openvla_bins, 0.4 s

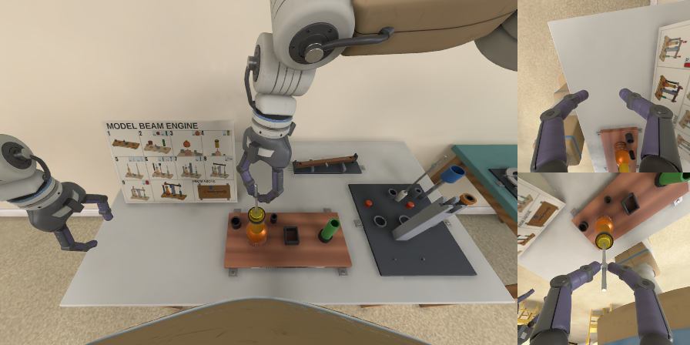R -4 42 395, -14 75 65, 78 49 -39, 9, tips 0 -12 146, 0 13 146. L -372 132 447, 0 62 78, 7 -78 62, 47, tips 0 32 146, 0 -31 147. Base. Head 0 52. Camera 1385, 0 -62 -79

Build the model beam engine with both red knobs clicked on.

128 137 139 128 128 128 0 128 128 128 128 128 128 128 128 128 128 128 128 94 128 128 128 128 128 128 128 128 128 128 128
